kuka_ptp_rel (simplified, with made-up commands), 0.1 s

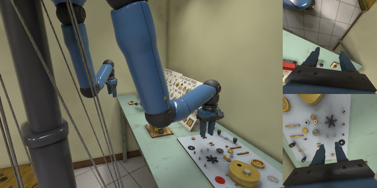R joints -1 11 90 0 -101 -68, 505 -205 105, 0 0 -100, -94 35 0, 34. L joints 43 7 105 0 -104 -45, 390 504 163, 11 10 -99, 2 99 10, 64. Torso joints 787. Base. Camera -166 -581 527, 58 76 -30, 79 -61 -3

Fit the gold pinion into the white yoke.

R: PTP_REL {A1 2.52, A2 0.47, A3 -1.71, A4 -0.01, A5 1.25, A6 -2.51}
